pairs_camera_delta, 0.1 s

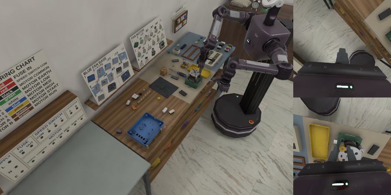R 483 -242 1882, 5 65 76, -37 72 -59, 29. L 532 -21 1568, -13 71 69, -4 -70 71, 0. Base. Camera 1440, -6 -65 -76

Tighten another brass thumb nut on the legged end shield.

R: position x=+0 y=+0 z=+1 rotation rx=-1.6 ry=-17.9 rz=-20.8 | L: position x=+0 y=+0 z=+0 | base forward=+0 left=+0 turn_left=+0.0
